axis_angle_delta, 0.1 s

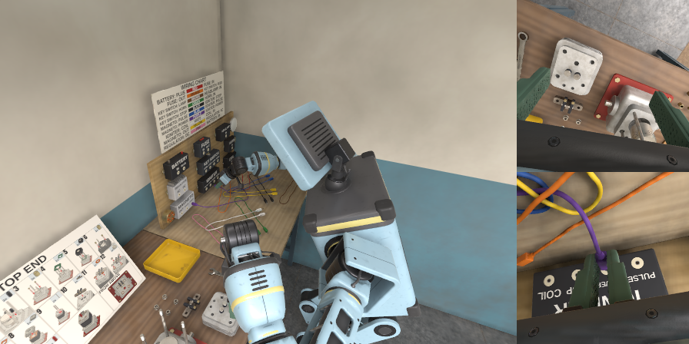R 664 -372 54, 63 -10 -77, 16 99 0, 11. L 340 335 229, 0 0 -100, -1 100 0, 110. Base. Camera 225 748 870, 16 -84 -52, -98 -21 4

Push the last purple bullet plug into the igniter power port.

right position: 0.8 -0.4 -0.3; rotation: 0.51 -0.85 -0.14 0.3; gripper: 0.0
left position: 0.0 0.0 0.0
base: 0.0 0.0 0.0
